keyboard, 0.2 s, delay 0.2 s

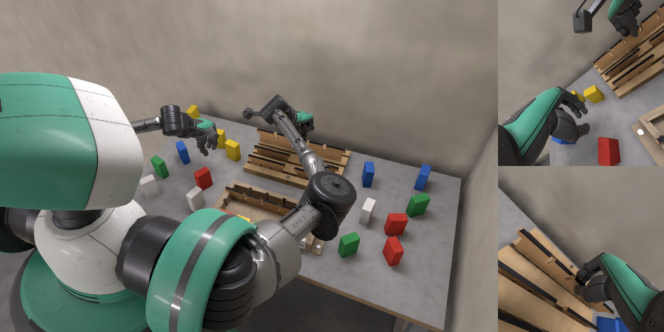R 93 793 830, 23 97 -12, 42 1 91, 1, tips 15 39 125, 23 56 126, 7 56 126, -9 40 59, -21 40 54. L -189 766 791, -2 100 2, -42 1 -91, 16, tips 15 -31 125, 24 -62 126, 6 -62 125, -10 -40 66, -22 -39 59. Base. Camera 882, -6 73 68, 100 8 0

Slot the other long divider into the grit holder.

R> a22 r5 s47 x1 little 0 1 -1 L> a6 w16 x1
